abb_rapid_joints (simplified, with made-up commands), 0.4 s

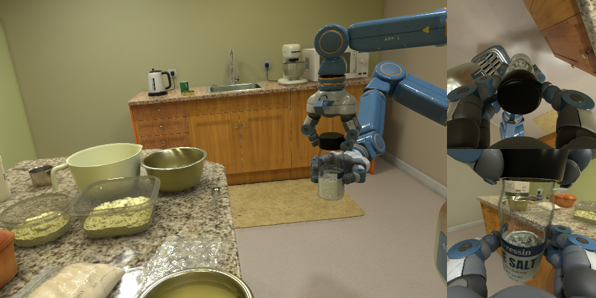R joints 35 49 53 126 -42 -32 62, 507 56 1009, 58 82 -5, 82 -58 0, 53, tips 0 -36 115, 15 39 117, -16 39 117. L joints -40 37 -31 65 -1 87 170, 515 59 1101, 0 0 -100, 91 -41 0, 47, tips 0 35 115, 16 -36 117, -16 -35 117. Torso joints 89. Camera 651 841 1338, 14 -94 -30, -99 -12 -8
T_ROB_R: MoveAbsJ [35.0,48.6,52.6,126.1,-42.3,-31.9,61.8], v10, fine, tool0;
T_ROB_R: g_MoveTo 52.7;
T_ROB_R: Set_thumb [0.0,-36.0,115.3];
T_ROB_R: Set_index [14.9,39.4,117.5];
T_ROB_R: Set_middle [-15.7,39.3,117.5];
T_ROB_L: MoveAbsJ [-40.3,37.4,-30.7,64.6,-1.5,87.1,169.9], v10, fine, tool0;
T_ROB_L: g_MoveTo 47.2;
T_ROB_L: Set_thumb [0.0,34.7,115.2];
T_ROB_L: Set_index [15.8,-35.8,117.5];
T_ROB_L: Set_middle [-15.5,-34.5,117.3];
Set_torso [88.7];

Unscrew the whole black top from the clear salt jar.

T_ROB_R: MoveAbsJ [35.1,48.5,52.7,126.1,-42.3,-31.8,61.8], v10, fine, tool0;
T_ROB_R: g_MoveTo 37.8;
T_ROB_R: Set_thumb [0.0,-13.7,106.5];
T_ROB_R: Set_index [15.4,17.7,110.9];
T_ROB_R: Set_middle [-15.2,17.8,110.9];
T_ROB_L: g_MoveTo 53.4;
T_ROB_L: Set_thumb [0.0,38.3,115.6];
T_ROB_L: Set_index [16.2,-39.1,117.7];
T_ROB_L: Set_middle [-15.8,-37.7,117.6];
